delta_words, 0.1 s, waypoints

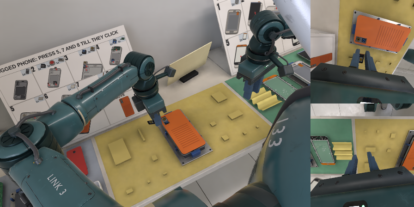R 226 502 515, 0 100 0, -79 0 -62, 30. L -66 535 468, 8 100 3, 42 0 -91, 16. Base. Camera 1422, -9 70 70, 99 13 0

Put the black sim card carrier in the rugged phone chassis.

R right 0 L right 40 down 1 away 19 tipaway 4 tipright 7 close 3 B500500500
